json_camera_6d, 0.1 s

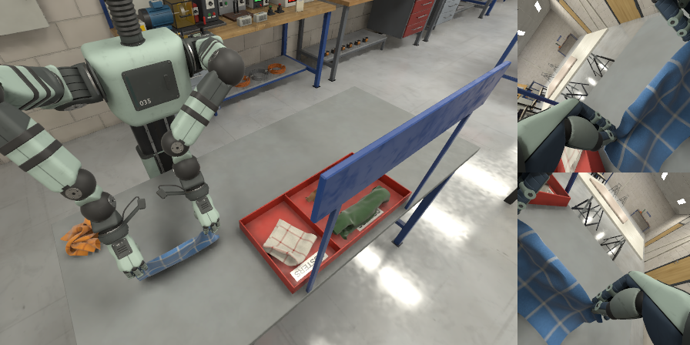R -306 249 690, -2 67 74, 58 61 -54, 0, tips 12 34 106, 18 42 106, 4 42 106, -11 38 102. L -151 168 768, -3 66 75, -58 -62 53, 0, tips 13 -32 105, 19 -42 106, 2 -40 105, -10 -38 102. Base. Camera 770, -1 -69 -72
{"right": {"position": [-0.306, 0.249, 0.690], "rotation": [0.815, -0.422, 0.397, 0.579, 0.614, -0.536], "gripper": 0.000, "thumb": [0.012, 0.034, 0.106], "index": [0.018, 0.042, 0.106], "middle": [0.004, 0.042, 0.106], "ring": [-0.011, 0.038, 0.102]}, "left": {"position": [-0.151, 0.168, 0.768], "rotation": [-0.817, 0.413, -0.402, -0.576, -0.624, 0.529], "gripper": 0.000, "thumb": [0.013, -0.032, 0.105], "index": [0.019, -0.042, 0.106], "middle": [0.002, -0.040, 0.105], "ring": [-0.010, -0.038, 0.102]}, "base": [0.000, 0.000, 0.000]}

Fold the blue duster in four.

{"right": {"position": [-0.304, 0.250, 0.684], "rotation": [0.815, -0.421, 0.397, 0.579, 0.614, -0.536], "gripper": 0.000, "thumb": [0.016, 0.066, 0.089], "index": [0.015, 0.023, 0.096], "middle": [0.004, 0.031, 0.101], "ring": [-0.011, 0.039, 0.102]}, "left": {"position": [-0.149, 0.169, 0.763], "rotation": [-0.817, 0.413, -0.402, -0.576, -0.624, 0.529], "gripper": 0.000, "thumb": [0.017, -0.063, 0.090], "index": [0.015, -0.024, 0.096], "middle": [0.004, -0.032, 0.100], "ring": [-0.010, -0.039, 0.102]}, "base": [0.000, 0.000, 0.000]}
